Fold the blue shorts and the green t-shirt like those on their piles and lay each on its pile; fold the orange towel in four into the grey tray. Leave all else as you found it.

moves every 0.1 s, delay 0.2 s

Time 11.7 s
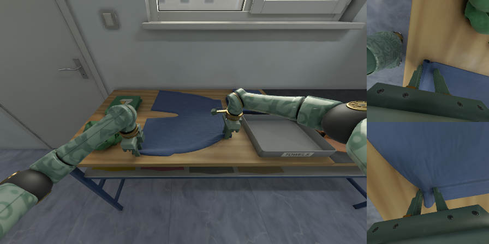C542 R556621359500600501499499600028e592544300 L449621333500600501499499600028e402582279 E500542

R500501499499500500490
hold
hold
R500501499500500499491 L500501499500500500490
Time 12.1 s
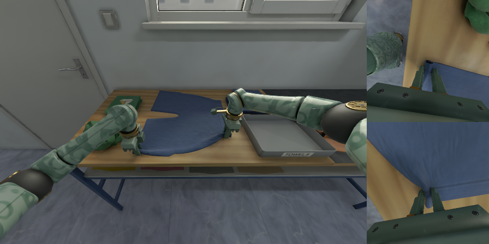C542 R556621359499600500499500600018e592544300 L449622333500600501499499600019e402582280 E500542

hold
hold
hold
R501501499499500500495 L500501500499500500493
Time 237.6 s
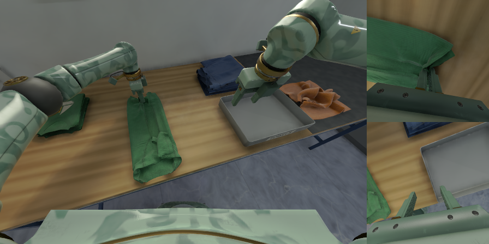C555 R552576326499599517598497518060e618526285 L448612362502600491468509594006e414549302 E500555

L501489495
hold
hold
hold
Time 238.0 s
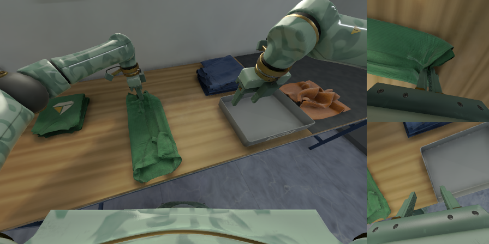C555 R552576326499599517598497518060e618527285 L449605359502600494468507594006e410545301 E500555

hold
hold
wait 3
L502491494501500501500e493491497
L504483487503500501500
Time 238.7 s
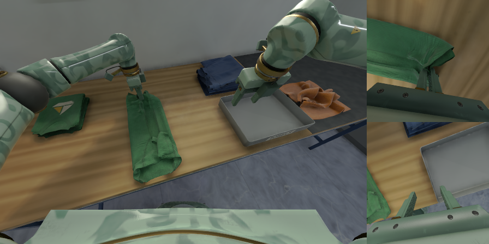C555 R552576326499599517598497518060e618526285 L449605359502600493468507594006e410545301 E500555

L505479484503500501500
L505480484503500501500
L506480486503500501500
L506481485503500501500
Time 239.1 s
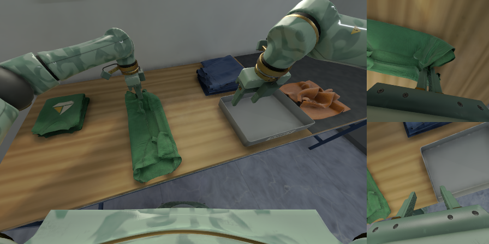C555 R552576326499599517598497518060e618527285 L451599354501600497468503595006e406541300 E500555

L506484482502500501500
L507488479502500501500
L507491479502500501500
L507491479502500500500
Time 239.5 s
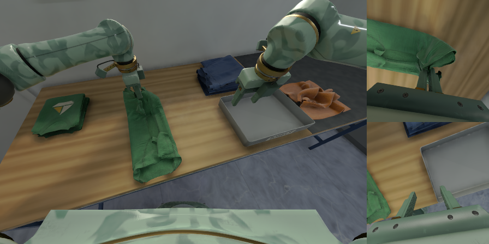C555 R552576326499599517598497518060e618527285 L454591347499600502468498595006e401536297 E500555

L507491479502500500500
L507491479503500501500
L507491479503500501500
L506492480502500501500
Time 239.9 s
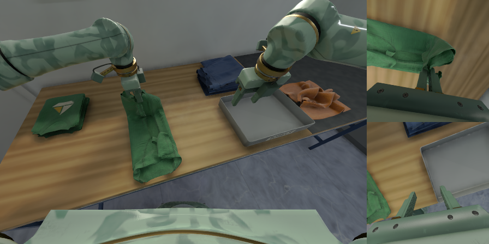C555 R552576326499599517598497518060e618527285 L457588338499600506468494594006e398533295 E500555

L504494487
hold
hold
hold
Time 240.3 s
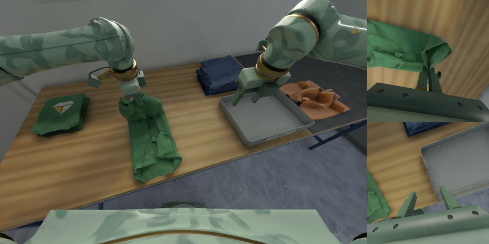C555 R552576326499599517598497518060e618527285 L459585332497600509468491594006e396530294 E500555

B499500500
B491497503
B477492509
B465487514
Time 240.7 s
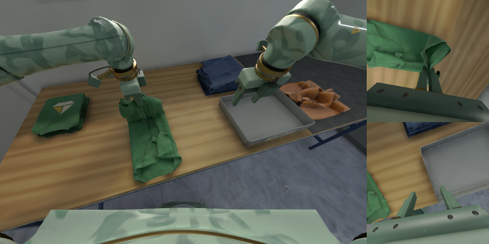C555 R552576326499599517598497518060e618526285 L459585332498600508468492594006e396530294 E500555

B463486515
B471489511
B486495505
hold
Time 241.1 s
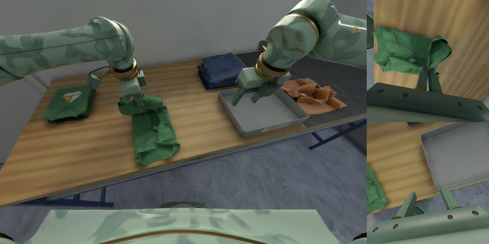C555 R552576326499598518598497518060e617527288 L459585332497600509468491594006e396530298 E500555

hold
hold
hold
hold
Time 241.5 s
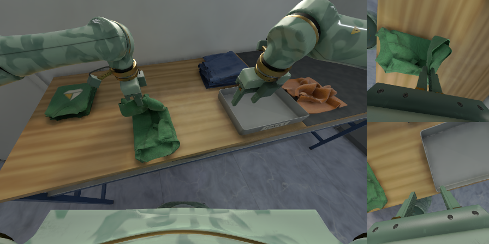C555 R552576326500599517598497518060e618526284 L459585332498600508468492594006e396530294 E500555

hold
hold
L507502491502501501500
L513506482504502501500
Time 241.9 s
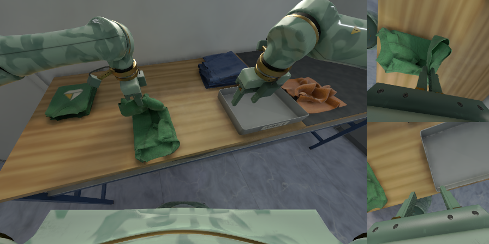C555 R552576326499599517598497518060e618526285 L459585332498600508468492594006e396530294 E500555

L516508479505502501500
L515508479506502501500
L515507479506502502500
L515508479505501502500
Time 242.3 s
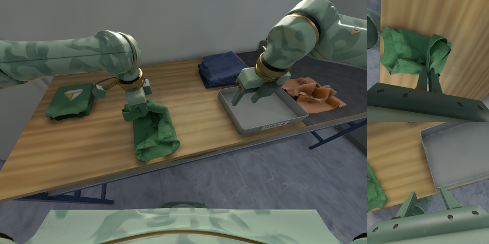C555 R552576326499599517598497518060e618527285 L464588325496599514470485594006e397530295 E500555

L512511481504501501500
L508513482504501501500
L505515482504500501500
L505515483504500501500
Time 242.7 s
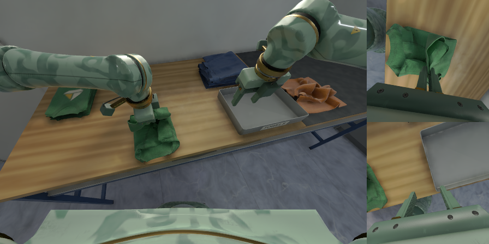C555 R552576326499599517598497518060e617527285 L470592317494597522473477594006e401531297 E500555

L506515483504500501500
L505515484504500501500
L504516487504500501500
L503517490503500500500
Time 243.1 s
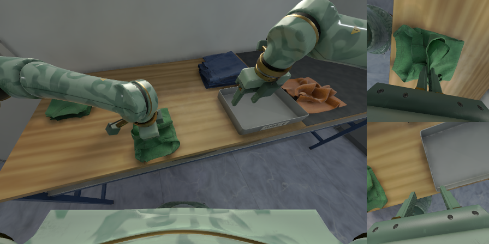C555 R552576326499599517598497518060e618527285 L472598311493596527473472592006e405533299 E500555

L502517491502500500500
L502516493502500501500
L501509496
L501503498
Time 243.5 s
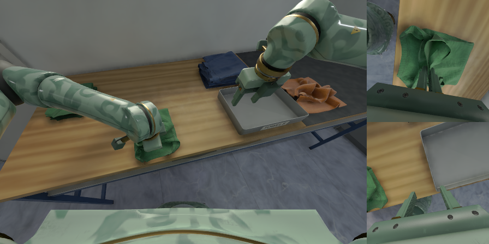C555 R552576326499599517598497518060e618527285 L474606306492594532473467591006e408538301 E500555

hold
hold
hold
hold
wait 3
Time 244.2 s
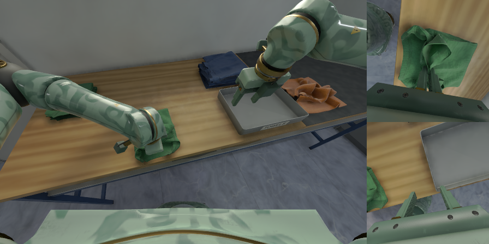C555 R552576326499599517598497518060e618527285 L474608305491594533474466590006e410540302 E500555

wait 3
L501500495497500499500
L502501490494500498500
L503501487493500498500
L504501487492500498500
L504501487492500498500e498507498
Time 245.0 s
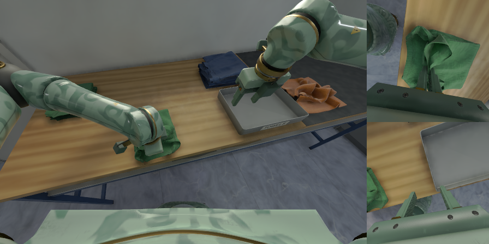C555 R552576326499599517598497518060e618527285 L475608303493596527473472592006e409540301 E500555

L503502488493500498509e497507498
L502502489493500498500
L502500492494500498516
L502500493494500499500
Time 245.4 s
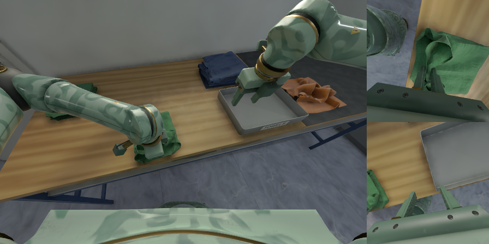C555 R552576326499599517598497518060e618527285 L476609297496598517472483595015e408542301 E500555

L502500493494500499515
L502500492494500499500
L502500492495500498515
L501501492495500498500
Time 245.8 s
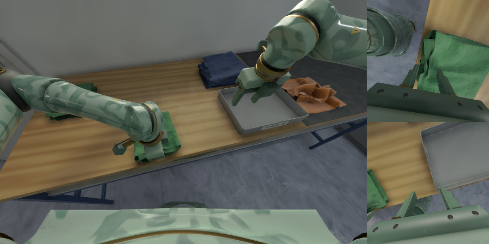C555 R552576326499599517598497518060e618527285 L477609294498600508472492596045e408543300 E500555

L501500493495500499500
L501500496496500499500
hold
L500500500500500500500
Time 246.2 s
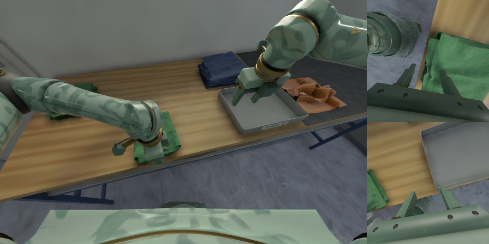C555 R552576326499599517598497518060e618527285 L478609291500600500472499596060e407544300 E500555

hold
L500498500
L500489500
L499480501
L499476502
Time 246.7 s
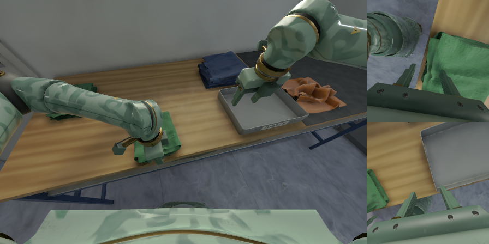C555 R552576326499599517598497518060e618527285 L478609292500600500472500596060e406544300 E500555

L498477505
L494485519
L490494533499499500500
L487500540
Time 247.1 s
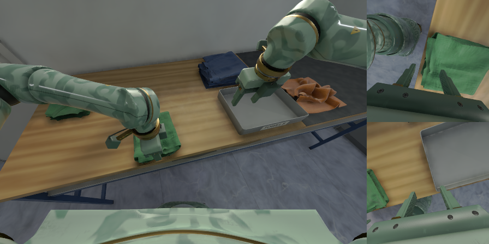C555 R552576326499599517598497518060e618527285 L477600293500600500472500596060e406536300 E500555

L487500541499499500500e491508495
L487499541
L487500541500499500500
L487500542500499500500
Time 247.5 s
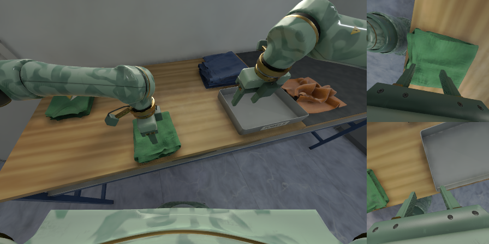C555 R552576326499599517598497518060e618527285 L472599308500600498471502596060e401537297 E500555

L488500541500499499500
L488499541500499499500
L488500538500499500500
L492500524
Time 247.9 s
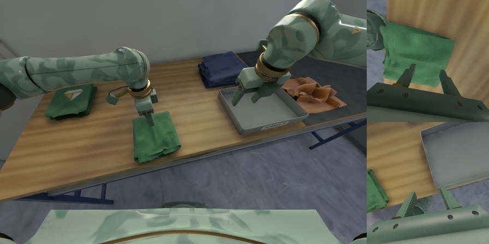C555 R552576326499598517598497518060e618526285 L467599326501600497470503595060e401539297 E500555

L498500509
hold
hold
hold
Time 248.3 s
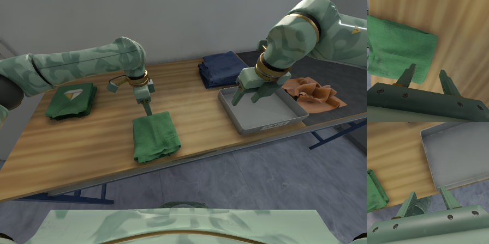C555 R552576326500599517598497518060e618526285 L463599337501600496469504595060e403539298 E500555

hold
L500499499500522499497
L500499499501543499500
L499500500501552498500
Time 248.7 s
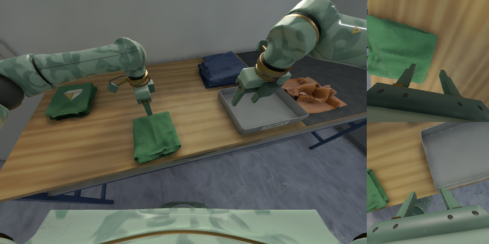C555 R552576326499599517598497518060e618526285 L463599337501600497472503596060e403539298 E500555

L500500500501553498500
L500500500501553498500
L500499499501553498500
L499500499501553498500
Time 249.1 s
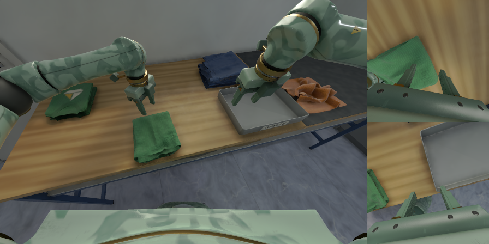C555 R552576326499599517598497518060e618526285 L463599337501600496546503589057e403544298 E500555

L500500499502553498500
L500500500502553498500
L500499500501553499500
L500500500501553499500
